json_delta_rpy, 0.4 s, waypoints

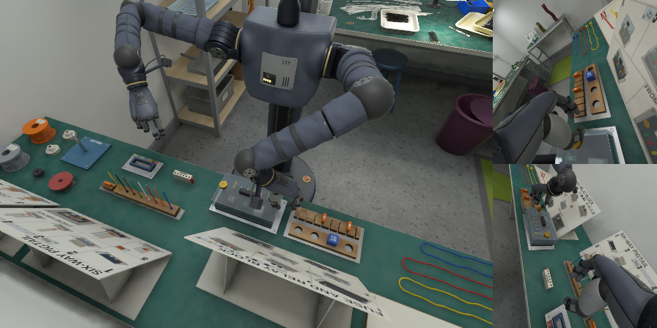R 453 -290 211, 0 0 -100, 74 68 0, 36, tips 15 21 124, 23 72 125, 7 73 126, -10 40 66, -21 39 59. L 507 155 92, -1 0 -100, 36 -93 0, 24, tips 19 -32 123, 24 -71 126, 6 -71 125, -10 -41 66, -21 -39 59. Base. Camera 905 203 796, -57 -24 -79, -37 93 -2

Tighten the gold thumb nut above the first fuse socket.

{"right": {"position": {"x": -0.5, "y": -1.3, "z": 0.4}, "rotation": {"roll": 0.1, "pitch": -0.1, "yaw": 0.0}, "thumb": {"thumb_x": 0.1, "thumb_y": -0.1, "thumb_z": 0.0}, "index": {"index_x": 0.5, "index_y": 0.8, "index_z": 0.0}, "ring": {"ring_x": 0.0, "ring_y": -0.1, "ring_z": 0.0}, "little": {"little_x": 0.3, "little_y": 0.0, "little_z": 0.1}}, "left": {"position": {"x": -4.9, "y": -28.4, "z": 0.0}, "rotation": {"roll": 0.0, "pitch": 0.0, "yaw": 4.4}, "grip": 0.39, "thumb": {"thumb_x": -2.2, "thumb_y": 13.2, "thumb_z": 1.9}, "index": {"index_x": -0.1, "index_y": 0.0, "index_z": 0.2}, "ring": {"ring_x": -0.1, "ring_y": 0.0, "ring_z": -0.6}, "little": {"little_x": -0.4, "little_y": -0.1, "little_z": -0.8}}, "base": {"forward": 0.1, "left": 0.0, "turn_left": 0.0}}
